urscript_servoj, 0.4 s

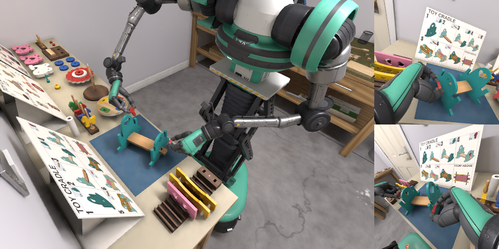R joints 63 76 -106 85 -4 44 122, 382 -295 121, -25 75 -61, 96 29 -2, 9, tips 17 31 124, 15 64 125, 7 45 62, -10 43 56, -22 42 51. L joints -14 17 -36 113 -13 -31 87, 370 -42 106, 25 -77 -58, -95 -32 1, 10, tips 16 -30 124, 16 -63 125, 6 -45 63, -10 -43 56, -22 -42 51. Torso joints 389. Base. Camera 721 341 747, -52 -46 -72, -71 71 6
servoj([1.0913, 1.3258, -1.8515, 1.4759, -0.0660, 0.7604, 2.1358]) # right
rq_move(232) # right
set_thumb([0.017, 0.031, 0.124]) # right
set_index([0.015, 0.064, 0.125]) # right
set_middle([0.007, 0.045, 0.062]) # right
set_ring([-0.010, 0.043, 0.056]) # right
set_little([-0.022, 0.042, 0.051]) # right
servoj([-0.2488, 0.2956, -0.6271, 1.9776, -0.2334, -0.5431, 1.5261]) # left
rq_move(230) # left
set_thumb([0.016, -0.030, 0.124]) # left
set_index([0.016, -0.063, 0.125]) # left
set_middle([0.006, -0.045, 0.063]) # left
set_ring([-0.010, -0.043, 0.056]) # left
set_little([-0.022, -0.042, 0.051]) # left
set_torso([0.389])
set_base([0.000, 0.000, 0.0000])

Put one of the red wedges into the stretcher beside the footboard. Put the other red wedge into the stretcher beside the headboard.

servoj([1.0592, 1.0663, -1.8144, 1.1620, -0.0206, 0.8583, 2.1526]) # right
rq_move(255) # right
set_thumb([0.017, 0.046, 0.119]) # right
set_index([0.018, 0.048, 0.120]) # right
servoj([-0.2030, 0.2294, -0.6393, 1.8810, -0.2564, -0.5204, 1.5202]) # left
rq_move(255) # left
set_thumb([0.018, -0.046, 0.120]) # left
set_index([0.018, -0.047, 0.119]) # left
set_ring([-0.010, -0.044, 0.055]) # left
set_base([0.000, 0.000, 0.0003])
